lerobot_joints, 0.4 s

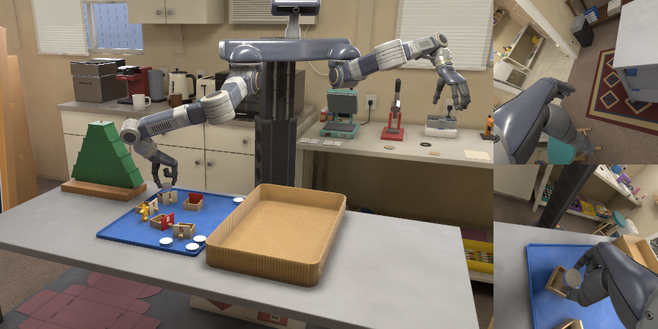R joints 39 79 104 69 -103 -105 149, 163 -538 72, 1 0 -100, -20 98 0, 20, tips 15 23 124, 15 72 125, 6 44 67, -9 41 60, -21 40 54. L joints 4 110 79 101 -75 -106 -100, 366 472 336, 0 0 -100, -100 0 0, 96, tips 15 12 123, 21 -106 124, 4 -106 125, -13 -107 122, -28 -104 102. Torso joints 616. Base. Camera 1631 -737 629, -90 31 -32, 32 95 0
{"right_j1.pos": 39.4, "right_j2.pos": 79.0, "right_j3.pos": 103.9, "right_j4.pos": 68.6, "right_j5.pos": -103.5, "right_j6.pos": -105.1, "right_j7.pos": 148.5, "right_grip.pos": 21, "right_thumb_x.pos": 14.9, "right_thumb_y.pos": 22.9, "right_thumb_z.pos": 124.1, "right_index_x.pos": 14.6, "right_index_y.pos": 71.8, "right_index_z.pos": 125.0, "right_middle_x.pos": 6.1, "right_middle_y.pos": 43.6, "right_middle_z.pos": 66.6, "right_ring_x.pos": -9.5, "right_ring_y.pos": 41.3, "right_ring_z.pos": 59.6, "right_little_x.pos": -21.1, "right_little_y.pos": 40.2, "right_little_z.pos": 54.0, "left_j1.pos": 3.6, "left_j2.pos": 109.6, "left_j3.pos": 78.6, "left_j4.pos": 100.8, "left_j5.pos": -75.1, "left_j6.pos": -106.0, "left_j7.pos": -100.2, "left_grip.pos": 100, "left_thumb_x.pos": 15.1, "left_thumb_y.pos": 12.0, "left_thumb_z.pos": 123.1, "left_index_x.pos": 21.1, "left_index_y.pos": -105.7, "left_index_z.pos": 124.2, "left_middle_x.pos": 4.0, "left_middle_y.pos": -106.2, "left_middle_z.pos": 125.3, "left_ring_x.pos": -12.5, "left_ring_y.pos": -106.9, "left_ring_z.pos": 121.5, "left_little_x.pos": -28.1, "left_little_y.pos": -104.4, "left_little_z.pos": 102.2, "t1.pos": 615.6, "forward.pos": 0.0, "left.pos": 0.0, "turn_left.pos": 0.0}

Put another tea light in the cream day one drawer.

{"right_j1.pos": 39.1, "right_j2.pos": 78.9, "right_j3.pos": 103.9, "right_j4.pos": 69.0, "right_j5.pos": -103.4, "right_j6.pos": -105.0, "right_j7.pos": 148.3, "right_grip.pos": 5, "right_thumb_x.pos": 15.1, "right_thumb_y.pos": 27.9, "right_thumb_z.pos": 123.3, "right_index_x.pos": 15.2, "right_index_y.pos": 66.8, "right_index_z.pos": 124.3, "right_middle_x.pos": 6.1, "right_middle_y.pos": 43.6, "right_middle_z.pos": 66.5, "right_ring_x.pos": -9.6, "right_ring_y.pos": 41.4, "right_ring_z.pos": 59.4, "right_little_x.pos": -20.8, "right_little_y.pos": 40.2, "right_little_z.pos": 53.8, "left_j1.pos": 3.6, "left_j2.pos": 109.6, "left_j3.pos": 78.7, "left_j4.pos": 100.8, "left_j5.pos": -75.0, "left_j6.pos": -105.9, "left_j7.pos": -100.2, "left_grip.pos": 100, "left_thumb_x.pos": 15.1, "left_thumb_y.pos": 12.0, "left_thumb_z.pos": 123.1, "left_index_x.pos": 21.1, "left_index_y.pos": -105.7, "left_index_z.pos": 124.2, "left_middle_x.pos": 4.0, "left_middle_y.pos": -106.2, "left_middle_z.pos": 125.3, "left_ring_x.pos": -12.5, "left_ring_y.pos": -106.9, "left_ring_z.pos": 121.5, "left_little_x.pos": -28.1, "left_little_y.pos": -104.4, "left_little_z.pos": 102.2, "t1.pos": 615.7, "forward.pos": 0.0, "left.pos": 0.0, "turn_left.pos": 0.0}
